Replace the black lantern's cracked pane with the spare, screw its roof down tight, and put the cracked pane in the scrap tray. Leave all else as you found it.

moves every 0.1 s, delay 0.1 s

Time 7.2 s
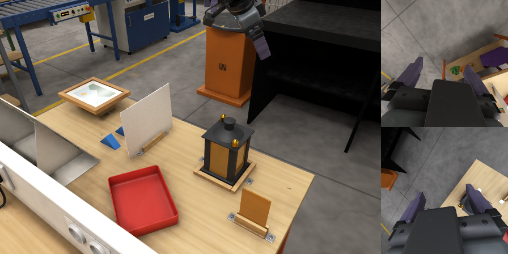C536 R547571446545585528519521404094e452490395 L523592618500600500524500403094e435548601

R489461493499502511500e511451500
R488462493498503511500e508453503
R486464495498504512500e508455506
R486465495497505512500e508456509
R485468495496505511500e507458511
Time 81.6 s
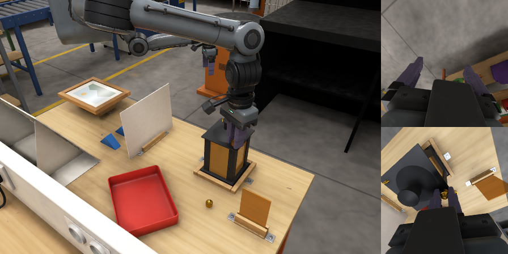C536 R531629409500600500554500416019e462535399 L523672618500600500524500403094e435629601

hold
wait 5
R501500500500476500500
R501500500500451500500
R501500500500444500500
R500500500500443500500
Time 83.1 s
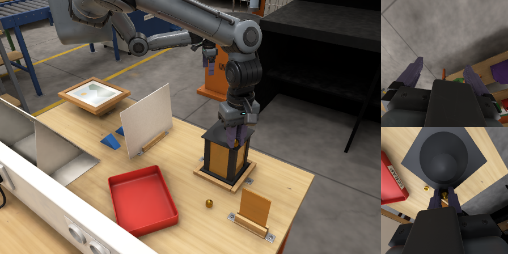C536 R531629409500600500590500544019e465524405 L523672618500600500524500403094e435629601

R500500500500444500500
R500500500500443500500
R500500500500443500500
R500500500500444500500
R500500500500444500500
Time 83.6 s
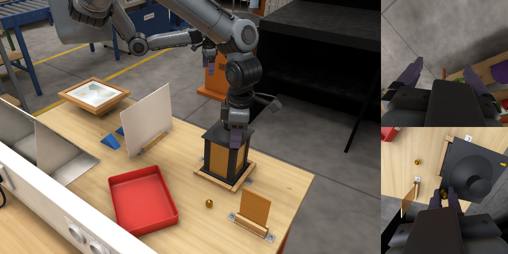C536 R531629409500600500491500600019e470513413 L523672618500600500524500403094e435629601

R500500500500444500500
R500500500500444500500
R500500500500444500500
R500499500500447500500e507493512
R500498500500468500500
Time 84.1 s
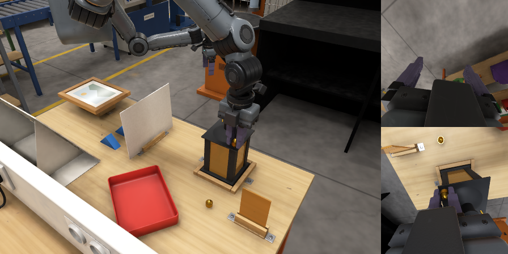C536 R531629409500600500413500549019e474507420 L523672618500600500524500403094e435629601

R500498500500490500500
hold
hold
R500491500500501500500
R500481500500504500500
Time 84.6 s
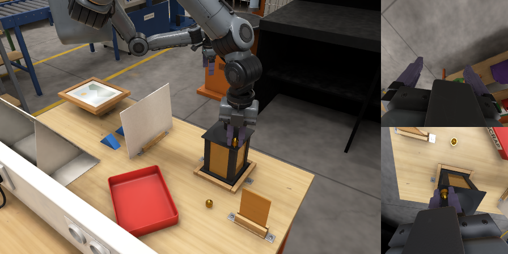C536 R531628409500600500402500522019e474505422 L523672618500600500524500403094e435629601

R500472501500515500500e483491494
R496467503500527500500e476493487
R487472509500538500500e473494486
R477484515500544501500
R467504523501545501500
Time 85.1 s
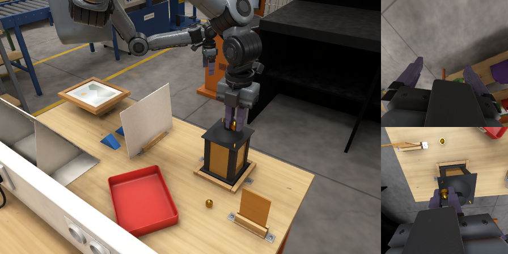C536 R527613411501600500424501565019e460501416 L523672618500600500524500403094e435629601

R460520528500545500500
R456528530500544500500
R457530530500543500500e484516483
R458532529500543501500e491517486
R461535527501544501500e497521486
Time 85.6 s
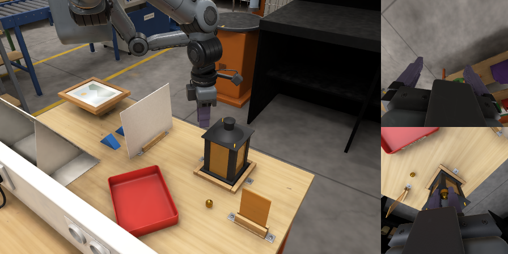C536 R507624425500600500490500600019e451508407 L523672618500600500524500403094e435629601

R470542521501546500500
R479550515500547500500
R489555508500545500500
R497555502500542500500
R500547500499534500500
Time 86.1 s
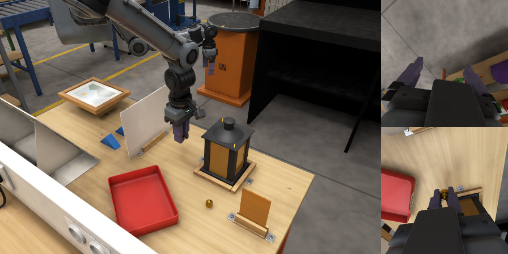C536 R492649435500600501570500572019e454529398 L523672618500600500524500403094e435629601

R500535500499525500500
R500524500500514500500
R500516499
R500508499
hold
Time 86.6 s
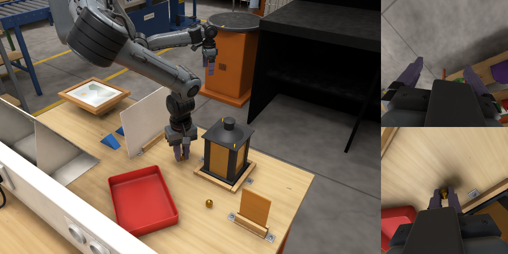C536 R492668435499600500592500539019e454550394 L523672618500600500524500403094e435629601

hold
R500500500500500500515
hold
hold
hold
hold
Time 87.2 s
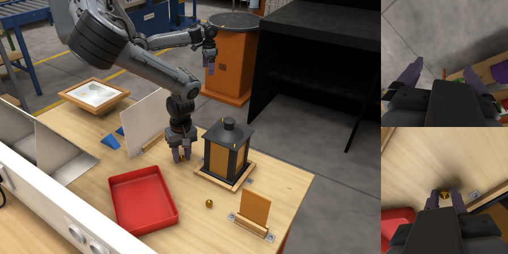C536 R492668435499600500592500539034e455550394 L523672618500600500524500403094e435629601

hold
R500498500
R500488500
R500476500500500500518
R501463500500501500500
R502453500500502500500
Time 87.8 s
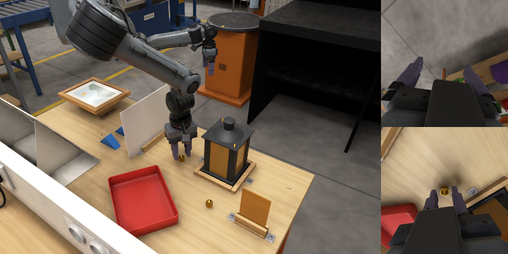C536 R492663435500600500592500539034e455544395 L523672618500600500524500403094e435629601

R505448498500503500500
R508446497500503500500
R514447496500503500500
R520450494500503500500e488469511
R528454491e495477511
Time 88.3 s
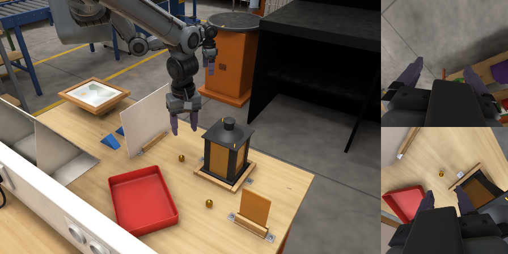C536 R496634434500600500594500534052e449518400 L523672618500600500524500403094e435629601

R535458490500502501500e503485509
R539463488500503501500e511490509
R543468487500503500500e517491511
R543476487500503500500e523493513
R540484487500503500500e525495514
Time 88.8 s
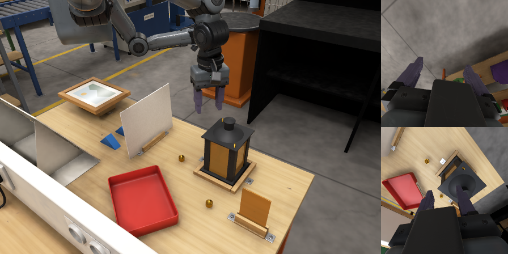C536 R518611428500600500596500529052e455509408 L523672618500600500524500403094e435629601

R528498491500502499500
R514510496500502499500
R504510498500501500500
hold
hold
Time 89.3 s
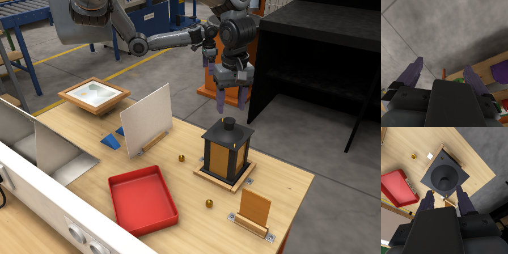C536 R528611424500600500597500525052e461510410 L523672618500600500524500403094e435629601

R500500500
R500501500
R500508500
R500516500
R500522500
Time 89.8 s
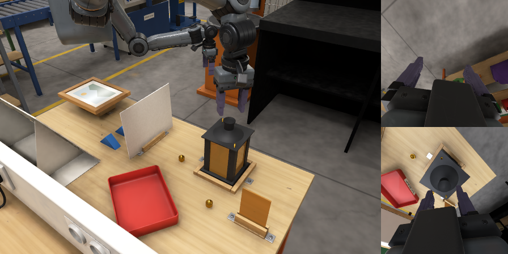C536 R528613424500600500597500525052e461510410 L523672618500600500524500403094e435629601

R500523500
R500519500
R501513500
R501507500
hold
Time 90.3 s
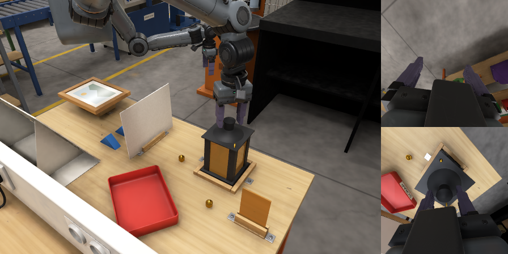C536 R528623424500600500597500525052e465516409 L523672618500600500524500403094e435629601

R500500500
R500500500500500500460
R500500500500500500460
R500500500500500500460
hold
R500500500500500500461
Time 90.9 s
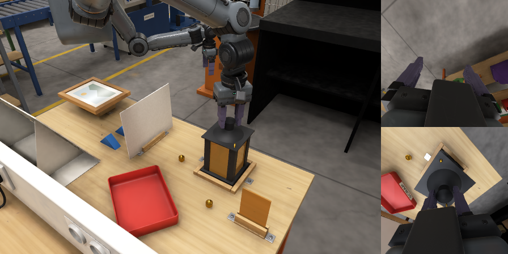C536 R528624424500600500597500525036e465516409 L523672618500600500524500403094e435629601

hold
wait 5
R500491500
R499482501
R497476505
R493474512
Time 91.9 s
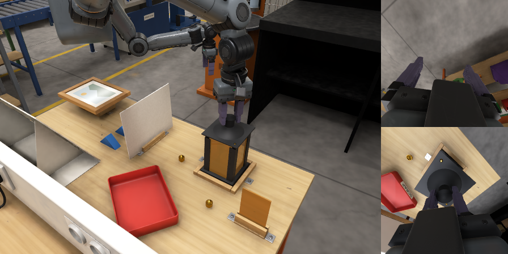C536 R528620424500600500597500525035e464514409 L523672618500600500524500403094e435629601

R483481529
R473491545
R469502551e497496501
R469511551e506499503
R472523547e517505505
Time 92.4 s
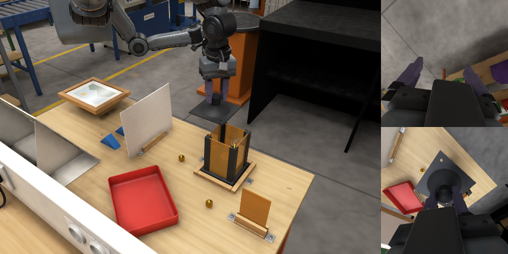C536 R517613442500600499597500525035e459510409 L523672618500600500524500403094e435629601

R475535541e526510508
R481546532
R487554522
R494559511
R498559504
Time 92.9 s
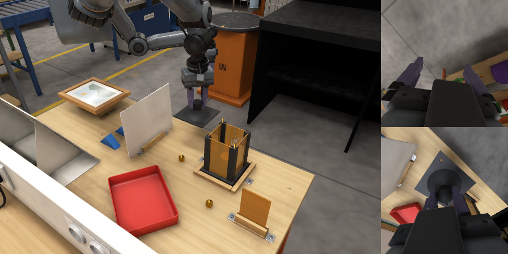C536 R505634463500600499597500526035e475516415 L523672618500600500524500403094e435629601

R500550500
R501538499
R501527499
R500517499
R500508499
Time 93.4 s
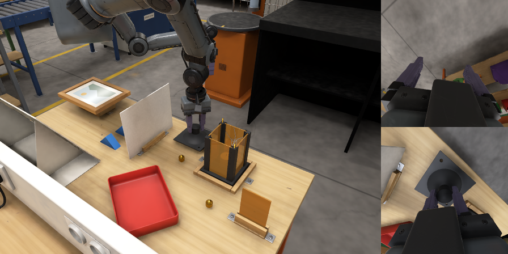C536 R504659464500600500597500525035e489530421 L523672618500600500524500403094e435629601

R500502499
hold
hold
R500500500500500500517
hold
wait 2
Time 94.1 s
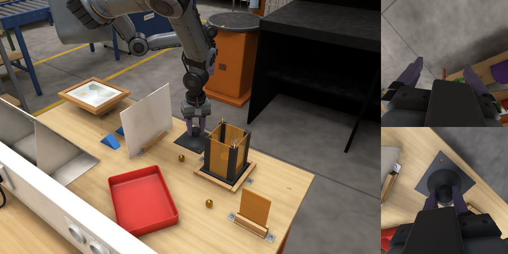C536 R504661464500600500597500525036e489532421 L523672618500600500524500403094e435629601

hold
hold
R500498500
R500489500
R501478499500499500468
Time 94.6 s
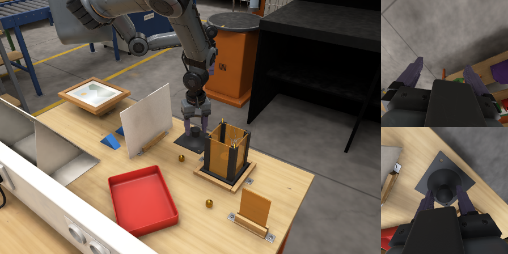C536 R504660464500600500597500525052e489531421 L523672618500600500524500403094e435629601

R505466495500494500500
R510458490500488500500
R518457482500485500500
R525461475499484500500e476477492
R529464471499484500500e481479498
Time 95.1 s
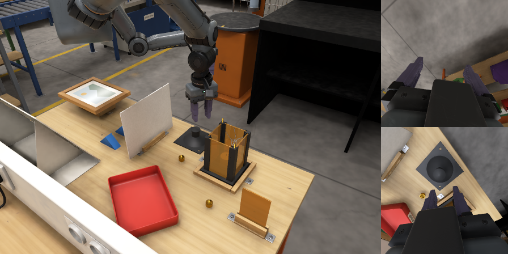C536 R510640458501600500590499543031e478521415 L523672618500600500524500403094e435629601

R531466470500484501500e485481500
R531467469500484501500
R531469469500484500500
R531476470499483500500
R529484472499482500500
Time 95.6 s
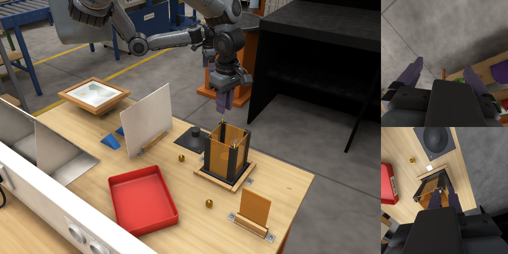C536 R528621441500600500573500569020e470511415 L523672618500600500524500403094e435629601

R519499481500485500500
R509510491500489499500
R503510497
hold
R500500500500500500500
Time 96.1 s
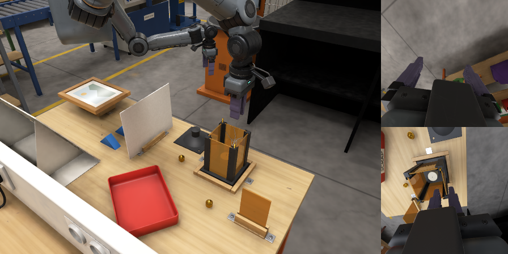C536 R535622434500600500557500582020e473510418 L523672618500600500524500403094e435629601

hold
R500502500
R499511500
R499520500
R500527500
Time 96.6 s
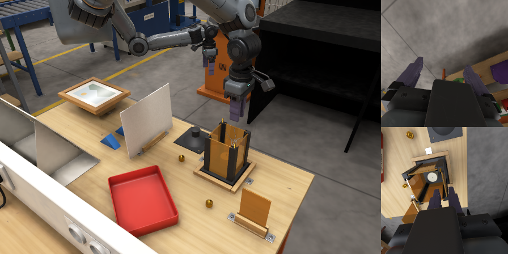C536 R535625434500600500557500582020e474511418 L523672618500600500524500403094e435629601

R500530501
R500525500
R500517500
R500509500
hold
